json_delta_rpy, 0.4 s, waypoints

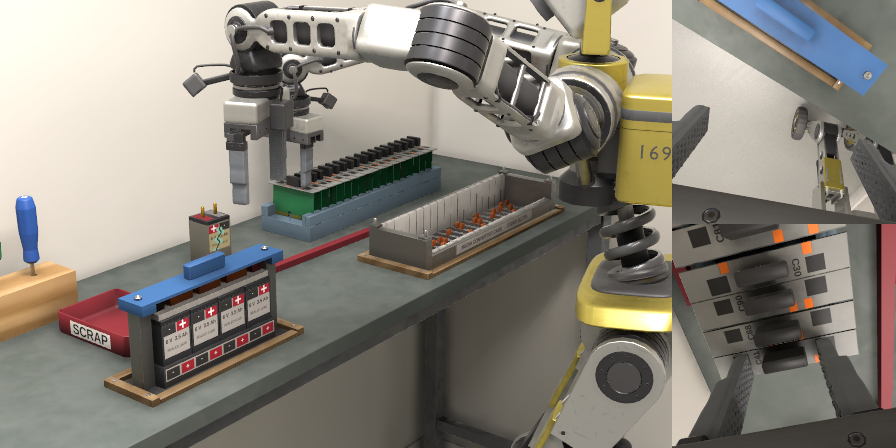R 596 -156 110, 0 0 -100, -95 32 0, 50. L 419 381 265, 0 0 -100, 0 -100 0, 110. Base. Camera -183 1695 687, 33 -89 -32, -94 -35 -1

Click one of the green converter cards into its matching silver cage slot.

{"right": {"position": {"x": -0.1, "y": 0.2, "z": -3.1}, "rotation": {"roll": 0.2, "pitch": -0.2, "yaw": 0.0}}, "left": {"position": {"x": -0.1, "y": 0.0, "z": 0.0}}}
